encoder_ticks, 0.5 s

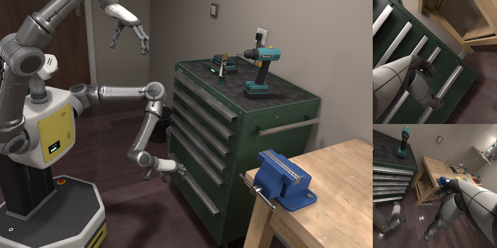R joints 155 39 -101 43 -59 102 -144, 488 0 856, 0 0 -100, 100 0 0, 104, tips 9 -10 133, 25 112 135, 7 113 135, -11 113 131. L joints 95 38 -118 117 45 -95 134, 641 161 174, 17 35 -92, -86 -40 -31, 74, tips 11 -6 134, 25 -96 135, 7 -96 135, -11 -97 131. Torso joints 339. Camera 972 -961 1163, -22 84 -49, 95 29 8
3816,2487,900,2538,1375,3211,409,104,9,-10,133,25,112,135,7,113,135,-11,113,131,3133,2482,703,3382,2554,970,3568,74,11,-6,134,25,-96,135,7,-96,135,-11,-97,131,339

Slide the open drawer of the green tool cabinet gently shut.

3816,2487,900,2538,1375,3211,409,104,9,-10,133,25,112,135,7,113,135,-11,113,131,3133,2479,705,3382,2559,968,3567,74,11,-6,134,25,-96,135,7,-97,135,-11,-97,132,339
